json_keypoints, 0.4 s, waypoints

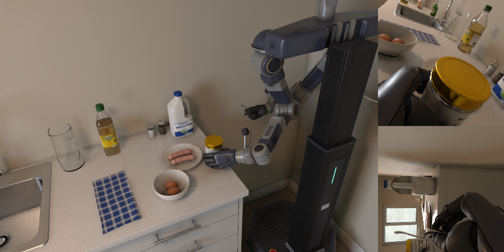R 341 118 51, -57 73 38, 60 68 -42, 0, tips 15 40 123, 23 53 124, 5 47 124, -10 43 56, -22 42 51. L 98 452 55, 87 9 -48, 7 -100 -6, 69, tips 15 -5 124, 21 -87 125, 4 -89 125, -12 -89 121, -28 -80 110. Camera -809 856 877, 79 -26 -55, -36 -93 -8
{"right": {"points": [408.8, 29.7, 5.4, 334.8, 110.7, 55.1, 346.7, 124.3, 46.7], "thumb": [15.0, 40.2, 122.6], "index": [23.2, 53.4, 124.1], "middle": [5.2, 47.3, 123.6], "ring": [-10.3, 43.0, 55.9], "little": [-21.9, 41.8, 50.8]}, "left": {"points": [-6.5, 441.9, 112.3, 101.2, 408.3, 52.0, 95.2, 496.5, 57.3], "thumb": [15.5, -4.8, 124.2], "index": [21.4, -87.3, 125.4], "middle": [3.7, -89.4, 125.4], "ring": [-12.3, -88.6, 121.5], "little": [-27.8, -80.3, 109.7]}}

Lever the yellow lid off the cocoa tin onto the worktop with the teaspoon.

{"right": {"points": [408.8, 29.6, 5.5, 334.8, 110.6, 55.2, 346.8, 124.2, 46.7], "thumb": [12.1, 57.1, 115.7], "index": [21.5, 45.6, 120.5], "middle": [4.9, 35.5, 115.9], "ring": [-10.4, 43.2, 55.8], "little": [-21.4, 41.8, 50.7]}, "left": {"points": [-7.0, 442.0, 109.2, 100.6, 415.3, 50.1, 95.6, 489.4, 54.3], "thumb": [16.1, -17.9, 124.2], "index": [21.5, -79.4, 125.4], "middle": [3.7, -85.4, 125.3], "ring": [-12.3, -87.4, 121.5], "little": [-26.9, -80.1, 108.9]}}
